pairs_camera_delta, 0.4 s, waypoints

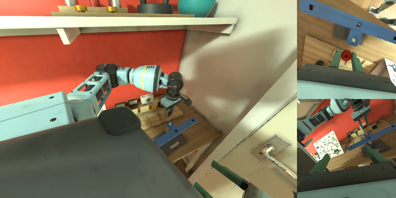R 171 218 281, -61 -30 73, 78 -7 62, 110. L 117 84 575, -2 78 62, -81 36 -47, 31. Base. Head 51 39. Camera 614, 0 -78 -63

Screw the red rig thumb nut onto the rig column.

R: position x=+0 y=+0 z=+0 | L: position x=+5 y=+26 z=-29 rotation rx=+0.8 ry=-7.6 rz=-6.6 grip=-30 | base forward=+0 left=+0 turn_left=+0.0
